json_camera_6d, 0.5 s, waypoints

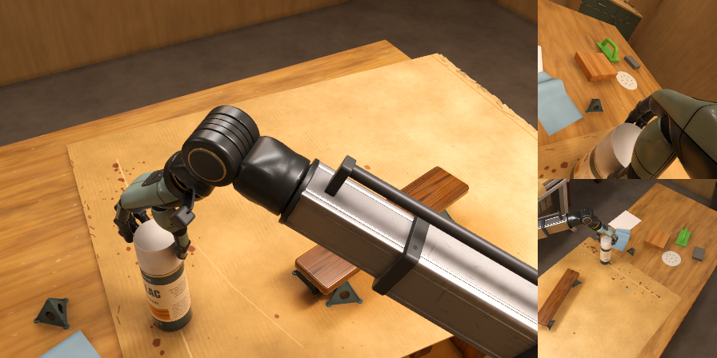R -159 89 803, 0 73 68, -91 -28 31, 68, tips 16 6 124, 21 89 126, 3 90 125, -13 83 122. Camera 807, 0 -73 -68
{"arm": {"position": [-0.159, 0.089, 0.803], "rotation": [-0.421, 0.620, -0.662, -0.907, -0.285, 0.310], "gripper": 0.068, "thumb": [0.016, 0.006, 0.124], "index": [0.021, 0.089, 0.126], "middle": [0.003, 0.090, 0.125], "ring": [-0.013, 0.083, 0.122]}}

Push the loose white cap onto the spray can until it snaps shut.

{"arm": {"position": [-0.160, 0.028, 0.746], "rotation": [-0.421, 0.620, -0.662, -0.907, -0.284, 0.310], "gripper": 0.096, "thumb": [0.015, -0.008, 0.124], "index": [0.021, 0.105, 0.125], "middle": [0.004, 0.105, 0.125], "ring": [-0.013, 0.102, 0.122]}}
